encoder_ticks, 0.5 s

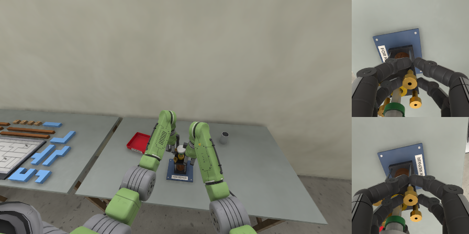R joints -18 2 55 58 130 143 -26, 524 -29 183, 2 12 -99, -98 19 0, 0, tips 18 -9 143, 18 6 142, -18 17 146, -18 -18 146. L joints -11 19 47 41 137 134 -48, 594 68 177, -1 -11 -99, 98 -20 1, 2, tips 18 12 144, 18 -7 142, -18 -18 146, -18 17 146. Torso joints 837. Base. Camera 119 8 844, 76 7 -64, 10 -100 0
1846,2065,2670,2709,3524,3681,1758,0,18,-9,143,18,6,142,-18,17,146,-18,-18,146,1922,2261,2577,2517,3608,3573,1498,2,18,12,144,18,-7,142,-18,-18,146,-18,17,146,837,0,0,2048

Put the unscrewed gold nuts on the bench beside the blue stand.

1846,2064,2671,2709,3524,3681,1757,0,18,-8,143,18,5,142,-18,5,142,-18,-5,142,1901,2386,2557,2325,3610,3528,976,22,18,18,146,18,-18,147,-18,-20,146,-18,19,146,837,0,0,2048
